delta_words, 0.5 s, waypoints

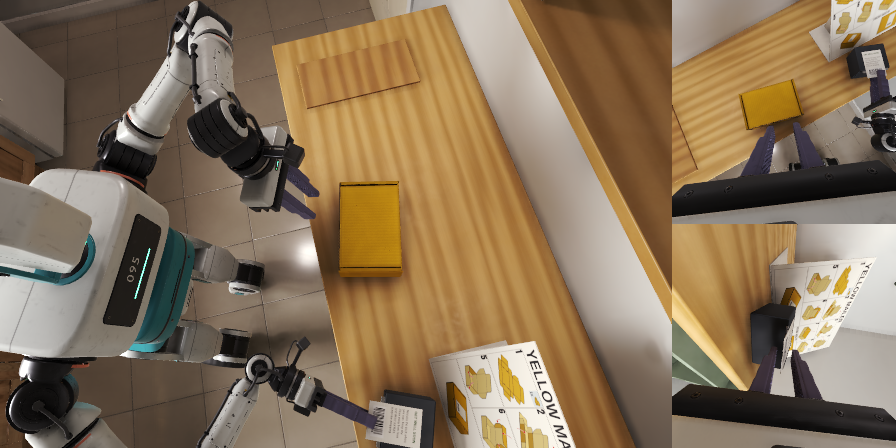R 1 914 -135, 90 18 -40, 16 -98 -7, 26. L -101 668 269, 34 94 -5, -14 0 -99, 34. Base. Camera 1852, -7 94 32, 100 8 0

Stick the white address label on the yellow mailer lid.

R right 0 close 26 L right 0 B500500500
